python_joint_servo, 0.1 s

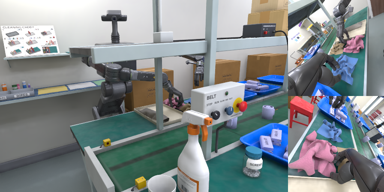R joints 79 -6 -93 62 75 -47 3, 487 201 30, -2 -5 -100, 38 93 -5, 28, tips 15 25 125, 24 68 125, 6 68 126, -10 40 67, -21 39 60. L joints 119 92 -126 89 -48 55 109, 413 478 120, 9 -11 -99, -64 76 -14, 18, tips 15 -30 124, 24 -63 125, 7 -64 125, -10 -40 66, -21 -39 59. Torso joints 246. Base. Camera 1482 -620 461, -83 49 -27, 51 86 -5
right.servo_j([1.371, -0.106, -1.624, 1.088, 1.306, -0.826, 0.047])
right.gripper.move(0.028)
right.move_thumb(0.015, 0.025, 0.125)
right.move_index(0.024, 0.068, 0.125)
right.move_middle(0.006, 0.068, 0.126)
right.move_ring(-0.010, 0.040, 0.067)
right.move_little(-0.021, 0.039, 0.060)
left.servo_j([2.069, 1.602, -2.196, 1.552, -0.831, 0.963, 1.911])
left.gripper.move(0.018)
left.move_thumb(0.015, -0.030, 0.124)
left.move_index(0.024, -0.063, 0.125)
left.move_middle(0.007, -0.064, 0.125)
left.move_ring(-0.010, -0.040, 0.066)
left.move_little(-0.021, -0.039, 0.059)
torso.move(0.246)
base.move(0.000, 0.000, 0.000)

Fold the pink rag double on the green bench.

right.servo_j([1.350, -0.116, -1.629, 1.061, 1.299, -0.809, 0.032])
left.move_index(0.023, -0.063, 0.125)
left.move_middle(0.006, -0.065, 0.125)
left.move_ring(-0.010, -0.041, 0.066)
left.move_little(-0.021, -0.040, 0.059)
